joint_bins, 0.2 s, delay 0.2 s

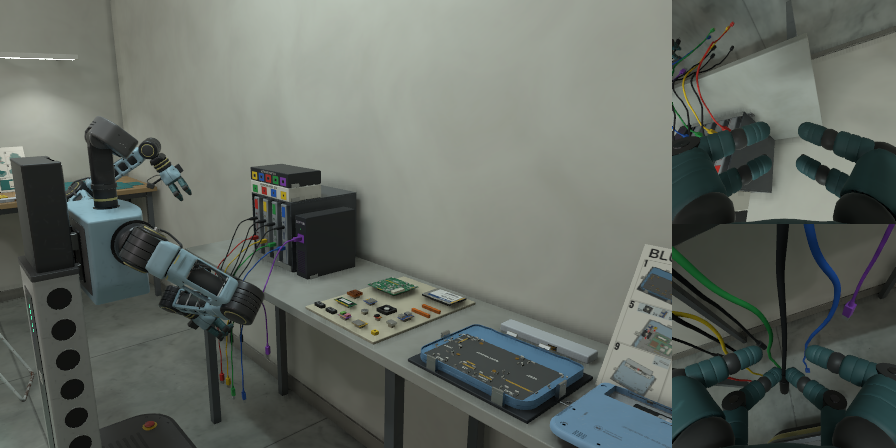R joints 54 30 -112 129 -8 -99 -144, 361 -57 605, 77 1 -64, -19 -95 -25, 36, tips 19 -26 111, 19 26 111, -19 8 128, -19 -9 129. L joints 136 89 -98 121 103 -92 -75, 418 335 960, 49 -18 -85, 34 94 0, 23, tips 19 20 109, 19 -20 109, -19 -19 109, -19 20 109. Torso joints 472. Base. Camera -317 -1495 1324, 60 77 -24, 79 -62 -1

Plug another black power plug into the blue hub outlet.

125 120 165 128 185 113 138 83 128 128 128 128 128 128 128 128 128 128 128 128 128 128 128 128 128 128 128 53 128 128 128 128 128 128 128 128 128 128 128 128 128 128 128 128
